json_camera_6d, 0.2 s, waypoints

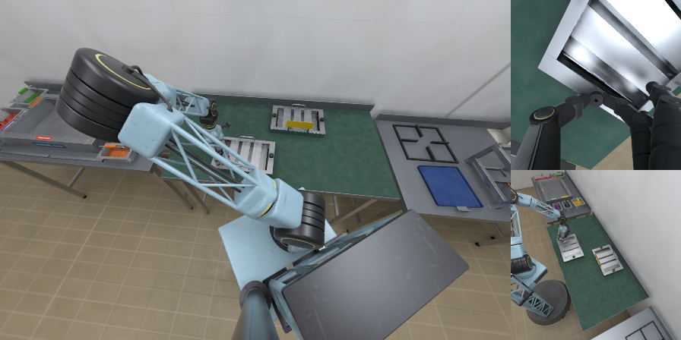R -219 -125 973, -1 52 86, 44 77 -46, 21, tips 0 -23 175, 30 95 177, 0 21 178, -30 94 177. Base. Camera 836, 0 -51 -86
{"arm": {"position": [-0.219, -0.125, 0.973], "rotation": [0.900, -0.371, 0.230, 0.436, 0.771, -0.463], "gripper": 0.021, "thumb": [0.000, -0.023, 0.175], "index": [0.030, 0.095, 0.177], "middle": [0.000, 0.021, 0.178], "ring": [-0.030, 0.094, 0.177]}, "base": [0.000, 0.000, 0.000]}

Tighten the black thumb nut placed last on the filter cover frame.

{"arm": {"position": [-0.220, -0.123, 0.974], "rotation": [0.883, -0.399, 0.247, 0.469, 0.757, -0.455], "gripper": 0.021, "thumb": [0.000, -0.023, 0.175], "index": [0.030, 0.094, 0.177], "middle": [0.000, 0.022, 0.178], "ring": [-0.030, 0.094, 0.177]}, "base": [0.000, 0.000, 0.000]}
